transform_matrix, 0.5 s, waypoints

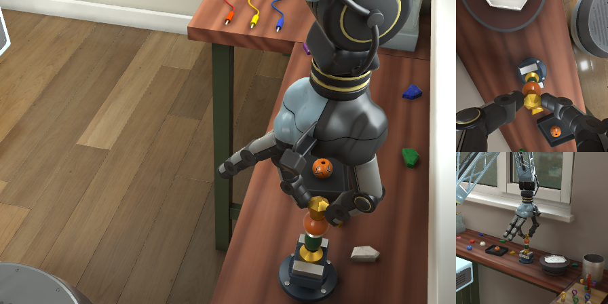R 700 -1 158, 0 0 -100, -91 41 0, 19, tips 0 -22 175, 30 119 162, 0 20 178, -30 114 166. Camera 695 -502 688, -16 72 -68, 98 22 0
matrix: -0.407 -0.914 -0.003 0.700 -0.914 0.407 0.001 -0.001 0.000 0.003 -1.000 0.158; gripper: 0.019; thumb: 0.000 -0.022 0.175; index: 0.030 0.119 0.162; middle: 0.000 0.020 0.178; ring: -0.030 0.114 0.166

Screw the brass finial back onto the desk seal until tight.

matrix: -0.983 -0.186 0.000 0.700 -0.186 0.983 0.005 -0.001 -0.001 0.005 -1.000 0.159; gripper: 0.004; thumb: 0.000 -0.011 0.172; index: 0.030 0.104 0.172; middle: 0.000 0.005 0.172; ring: -0.030 0.109 0.170
